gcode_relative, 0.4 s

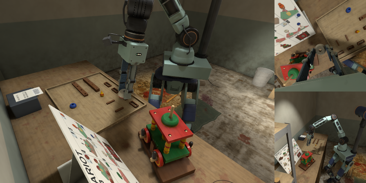R 471 -257 217, 11 -14 -98, -82 -57 -1, 45. Base. Camera 935 -157 535, -82 -9 -56, -14 99 4

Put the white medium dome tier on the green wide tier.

G91 G1 X37.9 Y80.8 Z31.4 A0.2 B0.0 C-2.7 S34.0
